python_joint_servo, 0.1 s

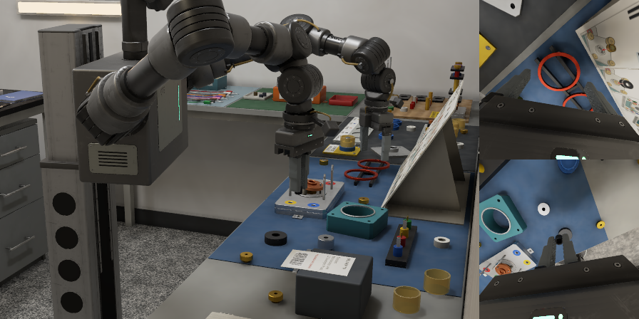R joints 131 36 -121 114 -72 27 11, 480 -279 136, 0 0 -100, -47 -88 0, 15. L joints 110 23 -125 64 -74 28 -21, 644 314 54, 0 0 -100, 50 -87 0, 106. Torso joints 578. Base. Camera 591 -1594 566, -17 95 -28, 98 17 0
right.servo_j([2.290, 0.628, -2.115, 1.985, -1.263, 0.479, 0.195])
right.gripper.move(0.015)
left.servo_j([1.928, 0.403, -2.175, 1.119, -1.297, 0.497, -0.368])
left.gripper.move(0.106)
torso.move(0.578)
base.move(0.000, 0.000, 0.000)

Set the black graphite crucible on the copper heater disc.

right.servo_j([2.318, 0.488, -2.091, 1.946, -1.214, 0.557, 0.243])
right.gripper.move(0.011)
left.servo_j([1.926, 0.402, -2.176, 1.116, -1.296, 0.498, -0.370])
